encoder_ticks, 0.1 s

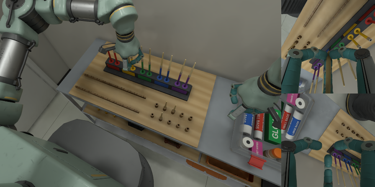R joints 108 59 -90 102 -124 129 81, 460 -347 1091, 0 1 -100, -13 99 1, 29, tips 0 -23 132, 20 11 132, -19 11 132. L joints 106 23 -97 95 -109 106 112, 498 73 1050, 0 -1 -100, 28 96 -1, 4, tips 0 11 132, 8 -5 131, -7 -4 131. Torso joints 369. Base. Camera 161 -168 1565, 40 24 -89, 45 -89 -4
3277,2722,1029,3211,637,3520,2964,29,0,-23,132,20,11,132,-19,11,132,3259,2306,947,3130,809,3259,3317,4,0,11,132,8,-5,131,-7,-4,131,369,0,0,2048

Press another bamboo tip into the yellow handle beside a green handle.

3276,2722,1028,3209,637,3519,2962,29,0,-23,132,19,12,132,-19,11,132,3262,2338,910,2996,806,3271,3244,0,0,7,130,4,-1,128,-4,-1,128,369,0,0,2048
